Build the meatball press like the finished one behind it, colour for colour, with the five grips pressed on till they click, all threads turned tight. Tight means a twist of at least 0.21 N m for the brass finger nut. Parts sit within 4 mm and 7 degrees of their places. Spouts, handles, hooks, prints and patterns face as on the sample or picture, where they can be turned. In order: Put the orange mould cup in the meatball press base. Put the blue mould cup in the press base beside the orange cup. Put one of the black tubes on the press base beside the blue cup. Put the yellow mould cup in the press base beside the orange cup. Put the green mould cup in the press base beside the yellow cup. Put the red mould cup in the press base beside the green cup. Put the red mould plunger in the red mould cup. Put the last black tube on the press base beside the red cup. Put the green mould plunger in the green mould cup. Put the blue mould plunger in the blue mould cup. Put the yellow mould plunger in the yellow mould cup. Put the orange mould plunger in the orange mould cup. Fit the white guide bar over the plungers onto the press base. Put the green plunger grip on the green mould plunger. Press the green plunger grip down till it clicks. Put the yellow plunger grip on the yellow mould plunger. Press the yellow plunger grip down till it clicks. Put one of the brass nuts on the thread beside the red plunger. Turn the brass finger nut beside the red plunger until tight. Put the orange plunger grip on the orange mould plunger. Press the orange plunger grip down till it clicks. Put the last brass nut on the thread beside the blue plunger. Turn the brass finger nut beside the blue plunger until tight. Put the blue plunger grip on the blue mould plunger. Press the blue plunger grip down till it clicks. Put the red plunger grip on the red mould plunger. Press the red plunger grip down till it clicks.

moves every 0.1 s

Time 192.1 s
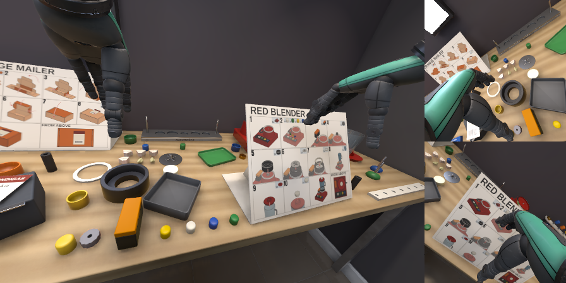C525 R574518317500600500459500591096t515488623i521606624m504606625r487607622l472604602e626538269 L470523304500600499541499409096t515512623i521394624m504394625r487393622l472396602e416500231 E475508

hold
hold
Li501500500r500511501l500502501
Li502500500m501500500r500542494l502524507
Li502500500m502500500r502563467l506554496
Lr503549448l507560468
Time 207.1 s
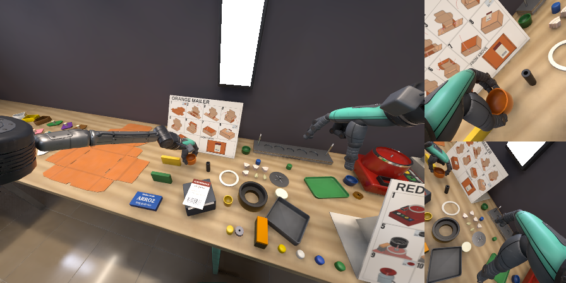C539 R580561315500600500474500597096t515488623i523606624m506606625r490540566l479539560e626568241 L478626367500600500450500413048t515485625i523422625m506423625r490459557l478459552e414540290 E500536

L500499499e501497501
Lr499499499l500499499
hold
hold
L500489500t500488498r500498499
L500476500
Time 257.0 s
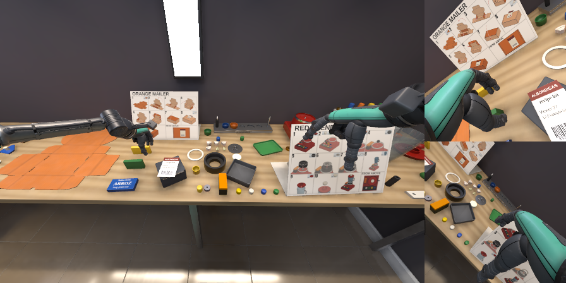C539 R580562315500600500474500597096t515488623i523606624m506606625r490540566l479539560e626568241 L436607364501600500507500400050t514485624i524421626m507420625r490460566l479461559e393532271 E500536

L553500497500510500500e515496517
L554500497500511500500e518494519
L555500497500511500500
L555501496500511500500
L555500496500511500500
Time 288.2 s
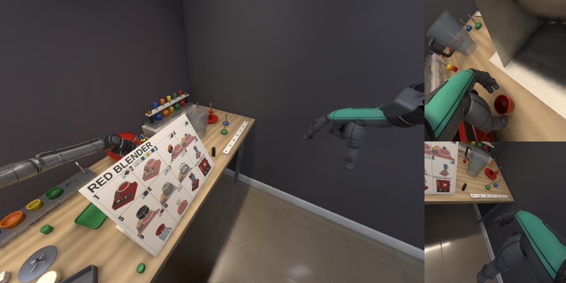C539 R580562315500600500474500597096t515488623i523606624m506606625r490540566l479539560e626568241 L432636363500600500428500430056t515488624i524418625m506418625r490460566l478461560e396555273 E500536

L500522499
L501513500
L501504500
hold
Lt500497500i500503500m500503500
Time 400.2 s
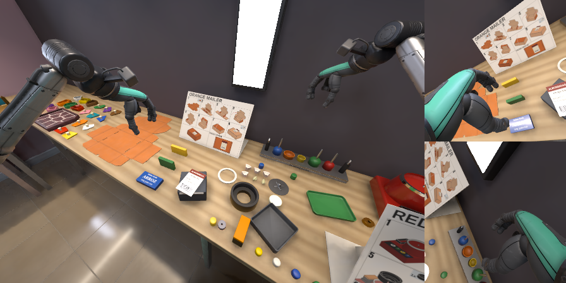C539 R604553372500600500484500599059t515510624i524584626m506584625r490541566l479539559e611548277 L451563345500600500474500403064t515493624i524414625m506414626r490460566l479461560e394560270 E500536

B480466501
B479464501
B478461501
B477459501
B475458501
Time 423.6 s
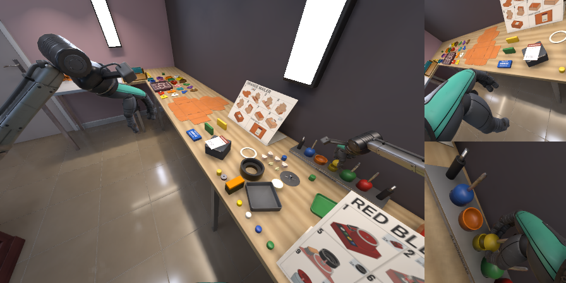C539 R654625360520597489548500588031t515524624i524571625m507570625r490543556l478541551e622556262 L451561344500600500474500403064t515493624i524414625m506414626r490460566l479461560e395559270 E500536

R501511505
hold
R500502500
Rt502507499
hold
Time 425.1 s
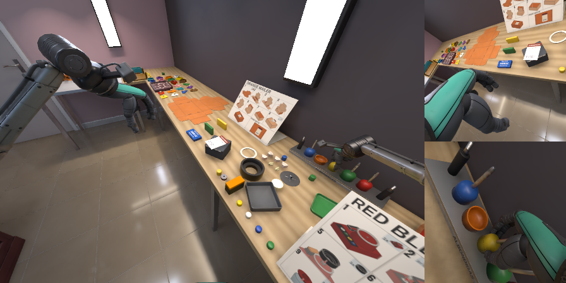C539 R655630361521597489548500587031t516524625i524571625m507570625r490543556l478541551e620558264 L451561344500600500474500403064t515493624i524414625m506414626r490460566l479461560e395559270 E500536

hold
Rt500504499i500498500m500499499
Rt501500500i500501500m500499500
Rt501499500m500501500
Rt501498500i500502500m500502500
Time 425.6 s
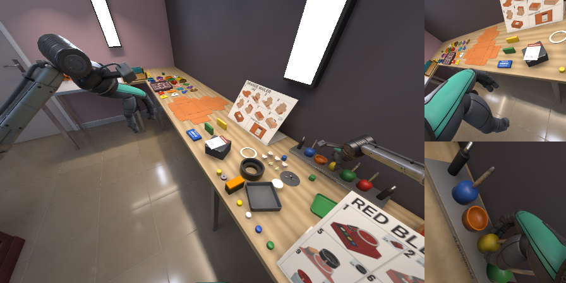C539 R655630361521597489548500588034t516523625i524572625m507571625r490543556l478541551e620558264 L451561344500600500474500403064t515493624i524414625m506414626r490460566l479461560e395559270 E500536

Rt500498500i500502500m500503500
Rt500497500i500503500m500503500
Rt500494500i500505500m500505500r500500503l500500501
Rt499495500i500503500r500499504l501497503
Rr500497505l501498505
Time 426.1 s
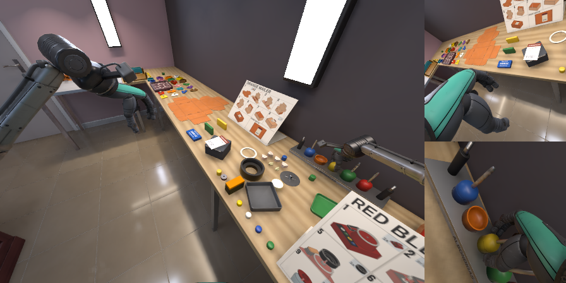C539 R655630361521597488548500587045t516517625i524577625m507577625r490542559l478540553e620558264 L451561344500600500474500403064t515493624i524414625m506414626r490460566l479461560e395559270 E500536

Rr500498505l501499503
R500495500r500500504l500500502
R500486500r500501503l500500502
R500476500r500500502
R500470499r500500502l501500502
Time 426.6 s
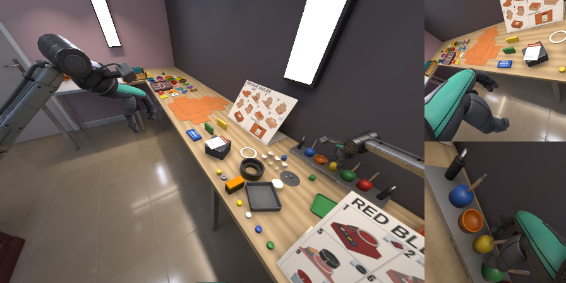C539 R655624361521597489548500587046t515516625i524577625m507577625r490541565l478539558e621557263 L451561344500600500474500403064t515493624i524414625m506414626r490460566l479461560e395559270 E500536

R500466499l501500502
R500466500r500500501
R500469500e505487497
R500475500
R500483500
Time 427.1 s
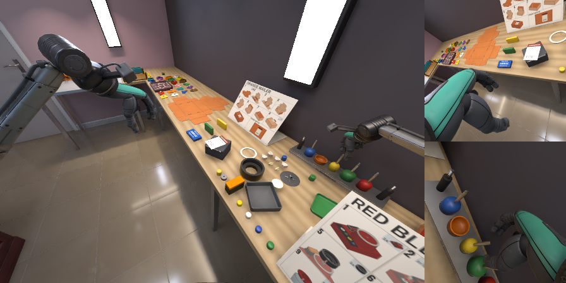C539 R655610361521597489549500587046t515516625i524577625m507577625r490541566l479539559e624551260 L451562344500600500474500403064t515493624i524414625m506414626r490460566l479461560e395559270 E500536

R499492500
hold
hold
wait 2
R491495498
R480489496500499501500
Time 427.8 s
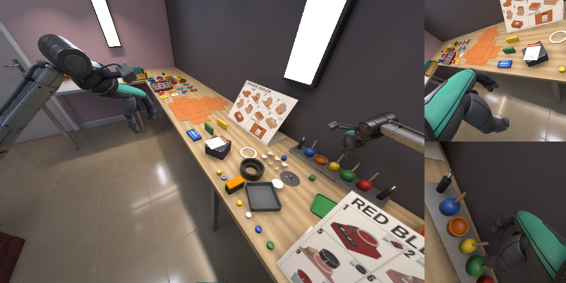C539 R654608360521597488549500587046t515516625i524577625m507577625r490541566l479539559e624550260 L451562344500600500474500403064t515493624i524414625m506414626r490460566l479461560e395559270 E500536

R467483494501499502500
R459479492501500503500
R453477491501500503500
R452476491501500503500
R452476490501500504500
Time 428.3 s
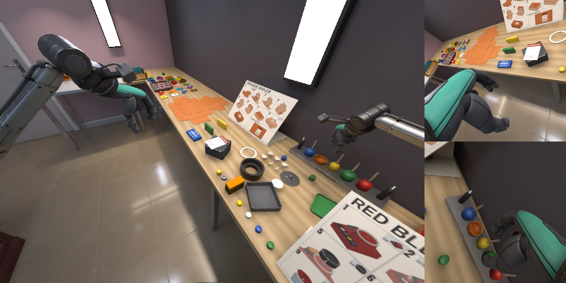C539 R634598357517598491548500588046t515516625i524577625m507577625r490541566l479539559e627547255 L451562344500600500474500403064t515493624i524414625m506414626r490460566l479461560e395559270 E500536

R452475491501500504500
R451475491501500504500e500493502
R451475491501500503500
R452475491501500503500
R452476491501500504500
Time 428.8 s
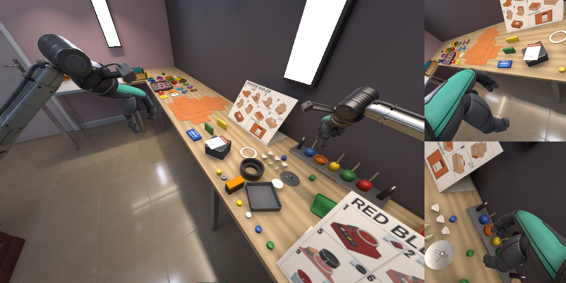C539 R610586353512599494548499588046t515516625i524577625m507577625r490541566l479539559e627545255 L451562344500600500474500403064t515493624i524414625m506414626r490460566l479461560e395559270 E500536

R452476491501500504500
R451476491501500504500
R452475491501500503500
R452476491501500503500
R452476491501500503500e488495521
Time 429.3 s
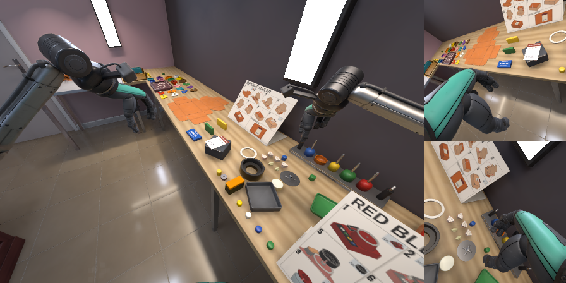C539 R585574349506600497548500588046t515516625i524577625m507577625r490541566l479539559e623544263 L451562344500600500474500403064t515493624i524414625m506414626r490460566l479461560e395559270 E500536

R452476491501500503500e486493522
R454477492501500503500
R457478492501500503500
R466484493501500503500
R476488495
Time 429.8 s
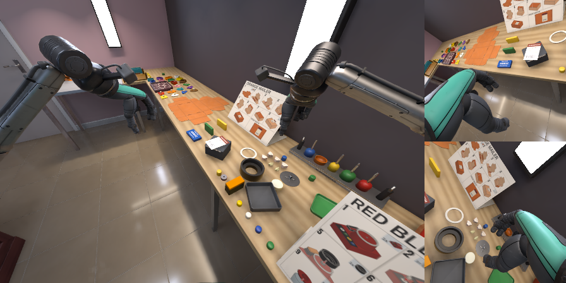C539 R563564345501600499548500587046t515516625i524577625m507577625r490541566l479539559e616542274 L451562344500600500474500403064t515493624i524414625m506414626r490460566l479461560e396560270 E500536

R488493498
hold
hold
hold
hold
B499499499
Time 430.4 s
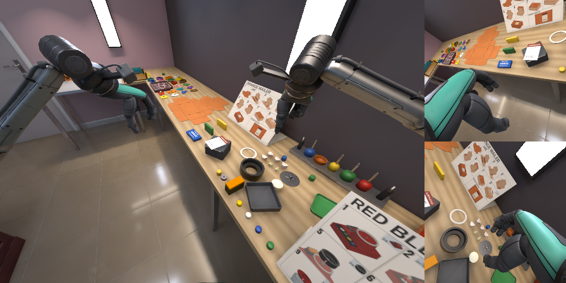C539 R560562344500600499548500588046t515516625i524577625m507577625r490541566l479539559e614542275 L451562344500600500474500403064t515493624i524414625m506414626r490460566l479461560e395560270 E500536

B494496495
B484491488
B472484479
B462479471
B455475465
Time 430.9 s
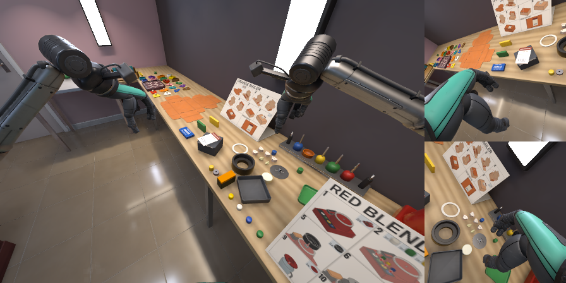C539 R560562344501600499548501588046t515516625i524577625m507577625r490541566l479539559e615542274 L451562344500600499474499403064t515493624i524414625m506414626r490460566l479461560e396559268 E500536

B452473462
B453473463
B459477467
B466481473
B477487481
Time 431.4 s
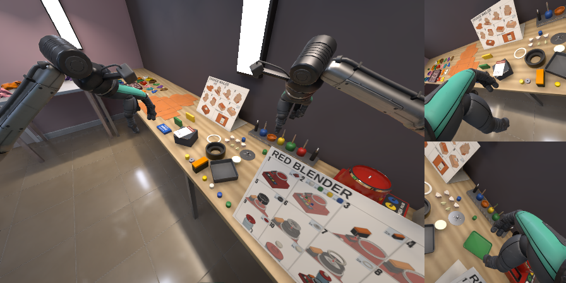C539 R560562344500600500548500588046t515516625i524577625m507577625r490541566l479539559e613542276 L450561345500600500474500403064t515493624i524414625m506414626r490460566l479461560e394560271 E500536

B488493490
B494495494
B490490491
B481482483
B472474475
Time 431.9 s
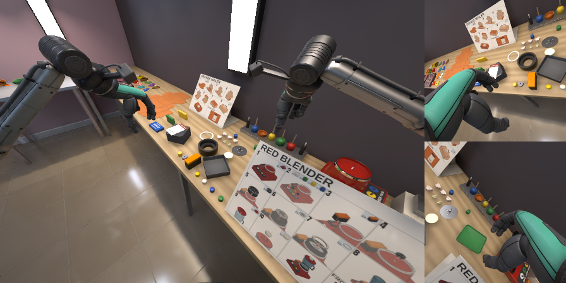C539 R560562344501600499548501588046t515516625i524577625m507577625r490541566l479539559e616542273 L451563344501600499474499403064t515493624i524414625m506414626r490460566l479461560e397559267 E500536

B466469470
B463466468
B464468469
B469471472
B475478477
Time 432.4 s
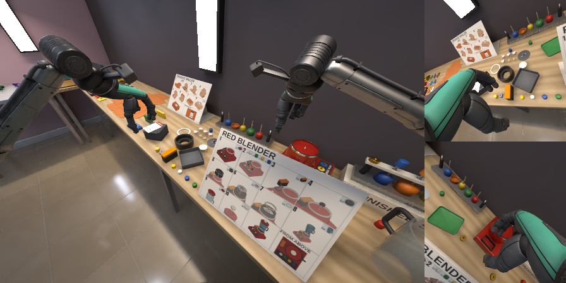C539 R560562344500600500548500588046t515516625i524577625m507577625r490541566l479539559e615542274 L450561344500600500474500403064t515493624i524414625m506414626r490460566l479461560e396560270 E500536

B484485484
B492493492
B496493495
B492488491
B486478482
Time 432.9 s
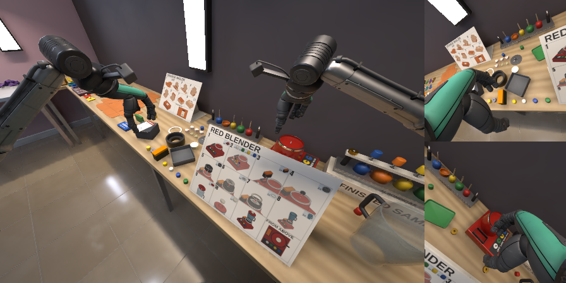C539 R560562344500600499548500588046t515516625i524577625m507577625r490541566l479539559e616542274 L451562344500600500474500403064t515493624i524414625m506414626r490460566l479461560e397560269 E500536

B480469475
B476462470
B473459467
B472459466
B474461468
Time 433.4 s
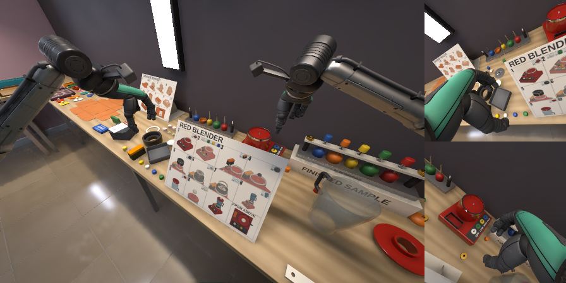C539 R560562344500600499548500587046t515516625i524577625m507577625r490541566l479539559e613542276 L450562344500600500474500403064t515493624i524414625m506414626r490460566l479461560e394560270 E500536

B477466472
B481472476
B486480482
B493488490
hold
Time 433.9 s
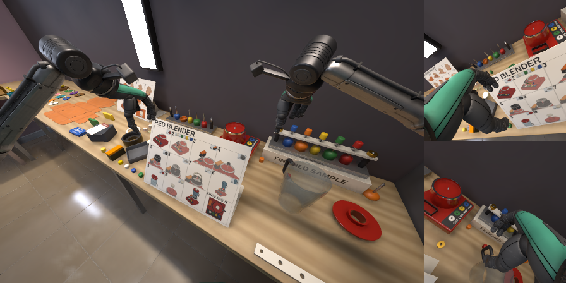C539 R560562344500600500548500588046t515516625i524577625m507577625r490541566l479539559e613542276 L450561345499600500474500403064t515493624i524414625m506414626r490460566l479461560e394560271 E500536

hold
hold
hold
hold
hold
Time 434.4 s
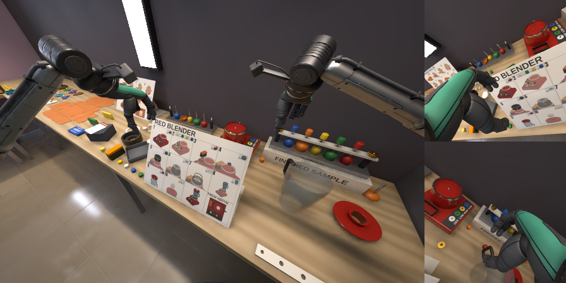C539 R560562344500600499548500588046t515516625i524577625m507577625r490541566l479539559e614542275 L451562344500600500474500403064t515493624i524414625m506414626r490460566l479461560e396560270 E500536

hold
hold
R501499500i500501500
R511496498501503501500t500494500i500506500m499506500
R525493495502507503500t500492500i500508500m499508500
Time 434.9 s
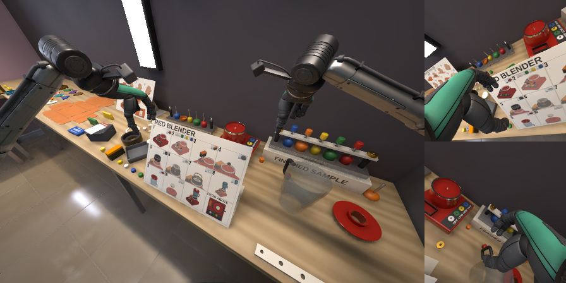C539 R562561344500600500549500587049t515515625i524579625m507579625r490541566l479539559e615542274 L451562344500600500474500403064t515493624i524414625m506414626r490460566l479461560e396560269 E500536

R541489493502510504500m500507500
R551487493502511504500
R557487497502508502500
R557488501
R558489504501501500500
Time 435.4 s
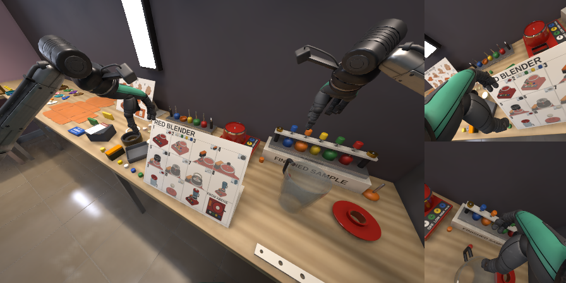C539 R586556342495600503561500579062t515508625i524585625m507586625r490541566l479539559e625540261 L451562344500600500474500403064t515493624i524414625m506414626r490460566l479461560e395560270 E500536

R558489504
R559489504500501500500
R558488504500501500500e508492481
R558489504501501500500
R558488504501501500500
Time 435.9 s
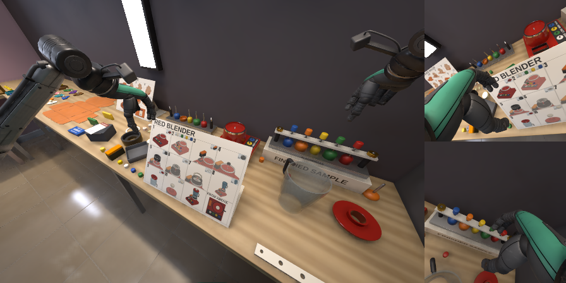C539 R615550344495600504562500579062t515508625i524585625m507586625r490541566l479539559e630537249 L451562344500600500474500403064t515493624i524414625m506414626r490460566l479461560e395559270 E500536

R558489504501502500500
R558491504
R558497504501503501500
R558504504502504501500
R557513503503507501500
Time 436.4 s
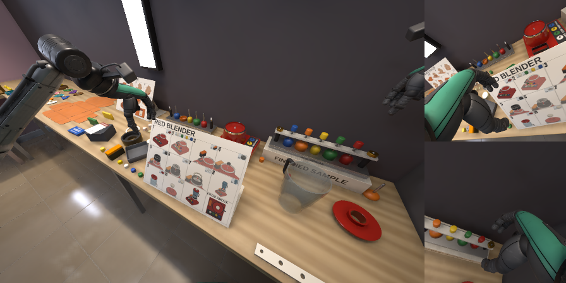C539 R641547345493600505564501577062t515508625i524585625m507586625r490541566l479539559e631537247 L451562344500600500474500403064t515493624i524414625m506414626r490460566l479461560e395559270 E500536

R556520503503508502500
R554524502503509502500
R551528501503508502500
R540537496502506501500
R528546490
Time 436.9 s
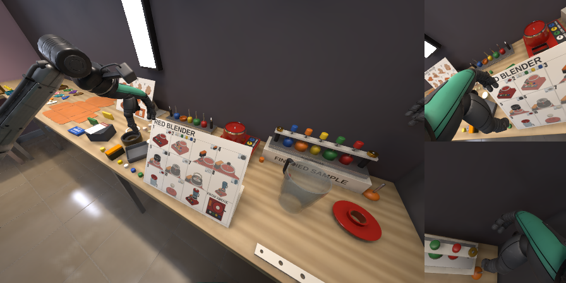C539 R669561346490599510574501568062t515508625i524585625m507586625r490541566l479539559e631539247 L451562344500600500474500403064t515493624i524414625m506414626r490460566l479461560e395559270 E500536

R515553484
R507555481
R502556481500499500500
R501556481500498500500
R502556481500498500500
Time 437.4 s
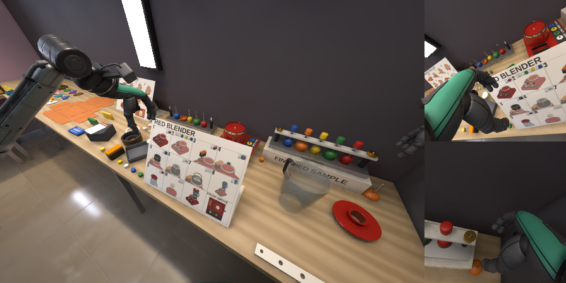C539 R674588338491599510573500568062t515508625i524585625m507586625r490541566l479539559e633539235 L451562344500600500474500403064t515493624i524414625m506414626r490460566l479461560e395559270 E500536

R503556480499498500500
R503555481
R502551482499499499500
R501541486500499499500
R501529490
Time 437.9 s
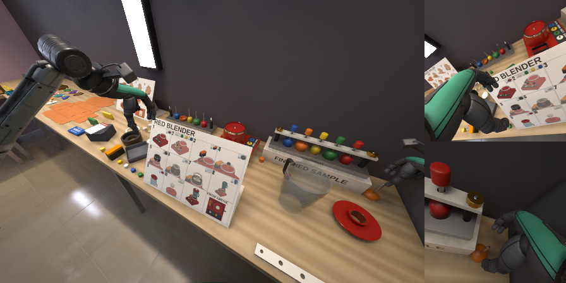C539 R675612329492599509571500570062t515508625i524585625m507586625r490541566l479539559e634540231 L451562344500600500474500403064t515493624i524414625m506414626r490460566l479461560e395559270 E500536

R501515495
hold
hold
hold
R501508501
R502518502
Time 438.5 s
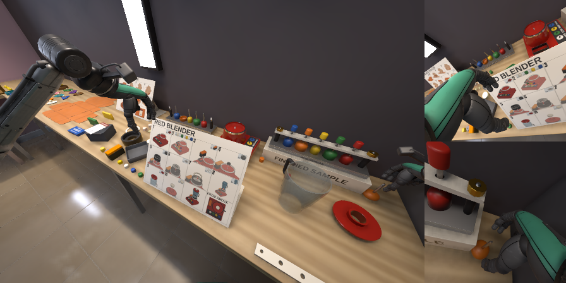C539 R676618327492599509571500570062t515508625i524585625m507586625r490541566l479539559e634540231 L451562344500600500474500403064t515493624i524414625m506414626r490460566l479461560e395559270 E500536

R503526503
R504527504
R503526503
R502524501
R501522500e497508510
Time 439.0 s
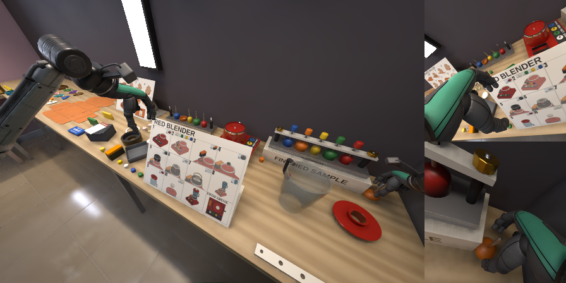C539 R677632329491599509571500571062t515508625i524585625m507586625r490541566l479539559e632547237 L451562344500600500474500403064t515493624i524414625m506414626r490460566l479461560e395559270 E500536

R500521500
R500518500
R500518499
R500511500
R500504500
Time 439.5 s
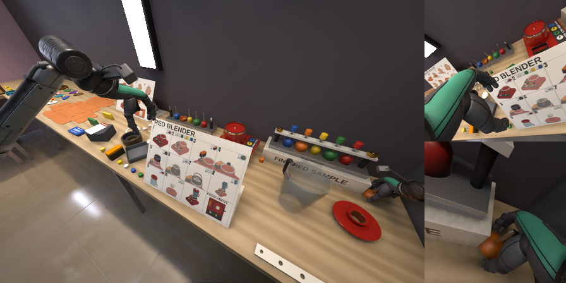C539 R677640329492599509571500571062t515508625i524585625m507585625r490541566l479539559e631551241 L451562344500600500474500403064t515493624i524414625m506414626r490460566l479461560e395560270 E500536

hold
Rt500502500i500497500m500498501
Rt500508500i500491500m500492501
Rt500501499i500499500m500499500
Rt500505500i499498500m499497500r500500499l500500499
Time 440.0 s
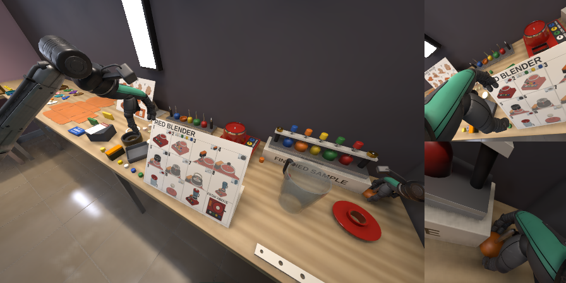C539 R678640329492599509571499571053t515513625i524579625m507582625r490541566l479539559e631551241 L451562344500600500474500403064t515493624i524414625m506414626r490460566l479461560e395560270 E500536

Rt500510499i499496500m499494499r500500497l500500497
Rt500512499i499493500m499493500l501500497
Rr500500497
Rt501510499i500492499m500494500r500500497l501501498
R499500499l500500498
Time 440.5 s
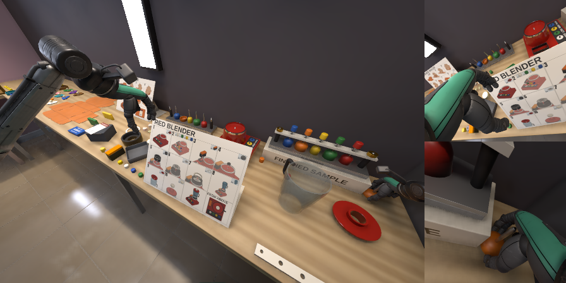C539 R677640329492599509571499571048t515517624i523579626m506580625r490541562l479539556e631551241 L451562344500600500474500403064t515493624i524414625m506414626r490460566l479461560e395560270 E500536

R499495499t501510499m500494499r500500497l500500498
R499487499l500500498
R500477500t501511498r500501497l500501498
R500472500
R500472500
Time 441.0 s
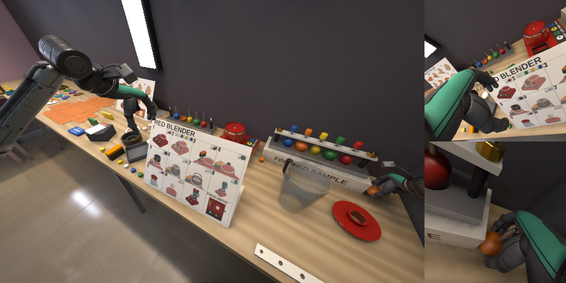C539 R677633329492599509571499570047t515516624i524578625m506579625r490541558l479540553e632547238 L451562344500600500474500403064t515493624i524414625m506414626r490460566l479461560e395560270 E500536

R499477500t502511499r500501498l500501499
R500485500
R500494500
hold
hold
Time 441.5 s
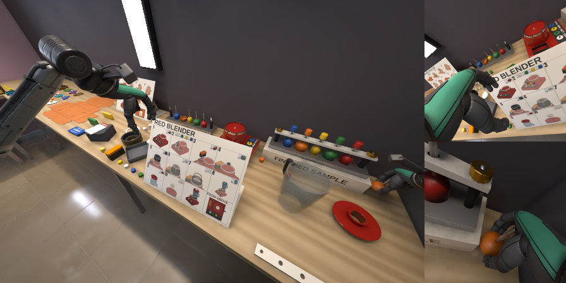C539 R677627329492599509571500570047t516516624i524578625m506578625r490542556l478541551e633545236 L451562344500600500474500403064t515493624i524414625m506414626r490460566l479461560e395560270 E500536

hold
R500488504500498500500
R501474508499496500500
R502458512499494499500
R502450515499492499500
R503444517500491499500
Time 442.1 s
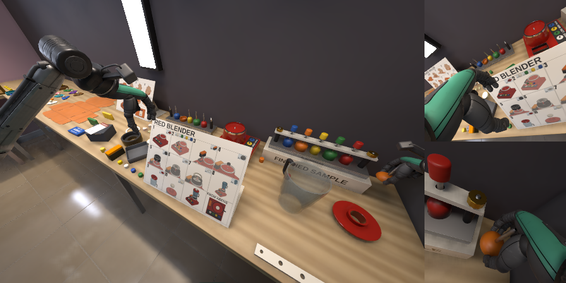C539 R678613333492599507566500576047t516516624i524578625m506578625r490542556l478541551e633543236 L451562344500600500474500403064t515493624i524414625m506414626r490460566l479461560e395560270 E500536

R503442518500491499500
R503442518499491499500
R502442518499491499500
R503442517499491498500
R502442517500491498500
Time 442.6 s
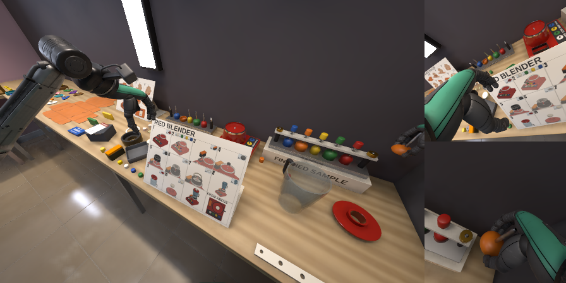C539 R679585341493600504553500585047t516516624i524578625m506578625r490542556l478541551e631542243 L451562344500600500474500403064t515493624i524414625m506414626r490460566l479461560e395560270 E500536

R498443518500491498500e491489533
R490447518499490499500e488485532
R473458517499488498500
R456472515499486498500
R446483513499486497500
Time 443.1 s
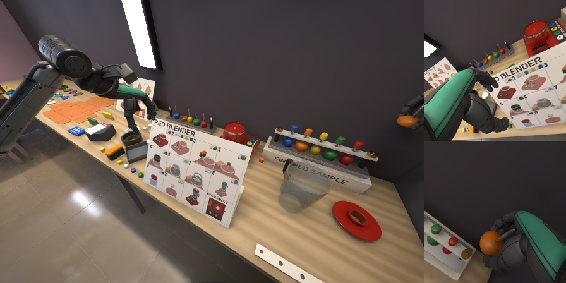C539 R670562350495600502536500593047t516516624i524578625m506578625r490542556l478541551e628537254 L451562344500600500474500403064t515493624i524414625m506414626r490460566l479461560e395560269 E500536

R443488511499487498500
R441490511500487498500
R441491511500487499500
R442491511500486499500
R442491512499487499500e496497509
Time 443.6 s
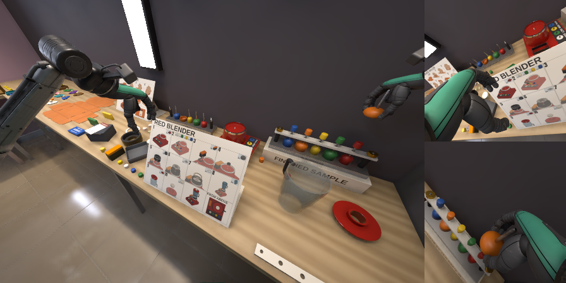C539 R642556356498600501514500599047t516516624i524578625m506578625r490542556l478541551e628538254 L451562344500600500474500403064t515493624i524414625m506414626r490460566l479461560e395560270 E500536

R442492513499489499500
R442493515500492499500
R443497517500499500500
R444499520500506502500
R445502521500511503500
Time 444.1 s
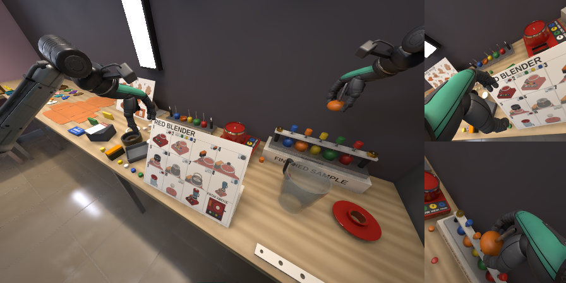C539 R613554364499600500506500600047t516516624i524578625m506578625r490542556l478541551e624538262 L451562344500600500474500403064t515493624i524414625m506414626r490460566l479461560e395560270 E500536

R445502521500511502500t500511498i498493499m501495499r499501499l500501499
R444504518500510501500
R443505512500507501500e482498523
R443509501500500500500
R444510490500492499500
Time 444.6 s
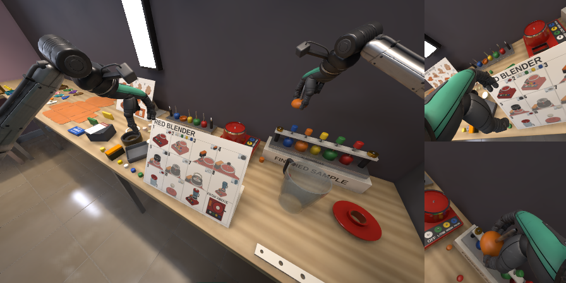C539 R588556371497600500520500598047t515516624i523578625m507578625r490543556l478542551e615538274 L451562344500600500474500403064t515493624i524414625m506414626r490460566l479461560e395560270 E500536

R446512483500488498500
R450512481500488499500
R460510484500490499500
R471507489499493500500
R485503494499496500500
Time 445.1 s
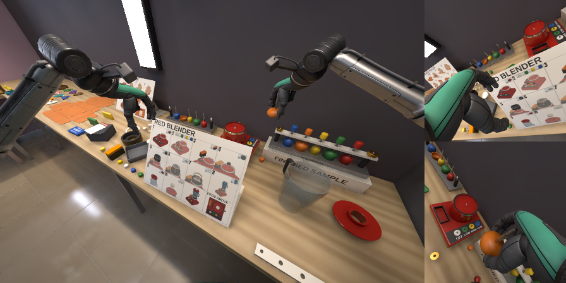C539 R563561364500600500502500600047t515516624i523578625m507578625r490543556l478542551e613541276 L451562344500600500474500403064t515493624i524414625m506414626r490460566l479461560e395559270 E500536

hold
R500499499
hold
hold
B502503504
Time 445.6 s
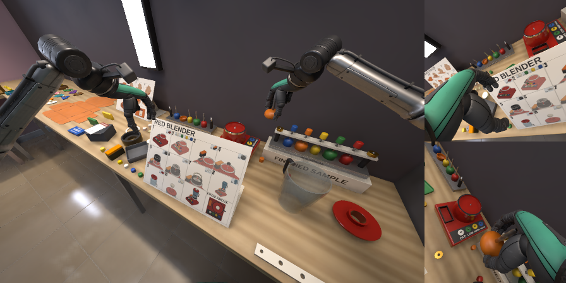C539 R561562363500600500500500600047t515516624i523578625m507578625r490543556l478542551e613541277 L451562344500600500474500403064t515493624i524414625m506414626r490460566l479461560e395559270 E500536

B508513517
B517527536
B525540553
B529549563
B530552566
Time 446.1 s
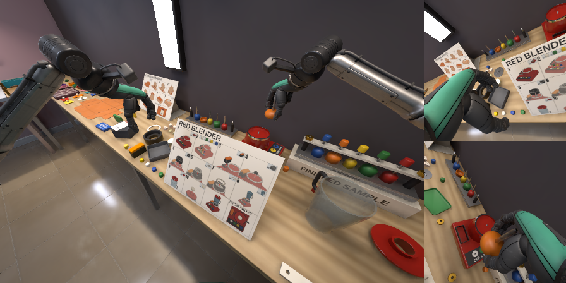C539 R561562364499600500500500600047t515516624i523578625m507578625r490543556l478542551e612541276 L450561344499600500474500403064t515493624i524414625m506414626r490460566l479461560e395559270 E500536

R497499500500500499500 B528548562
B523538551
B515525534
B507511516
B507506510
